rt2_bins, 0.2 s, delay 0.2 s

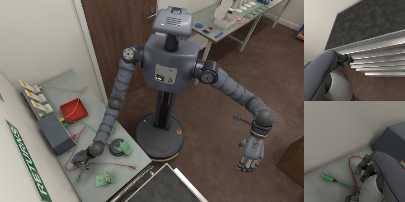R 664 -326 50, 30 1 -95, 4 -100 1, 13, tips 17 27 106, 18 67 107, 7 43 74, -10 40 66, -21 39 60. L 432 457 322, 0 0 -100, -100 0 0, 96, tips 15 12 123, 21 -106 124, 4 -106 125, -13 -107 122, -28 -104 102. Base. Camera 839 125 1107, -59 -16 -79, -31 95 4

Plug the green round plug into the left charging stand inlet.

0 138 129 124 128 128 128 221 128 128 128 128 128 128 128 128 128 128 128 128 128 128 128 128 128 128 128 128 128 0 128 128 128 128 128 128 128 128 128 128 128 128 128 128 128 128 128 128
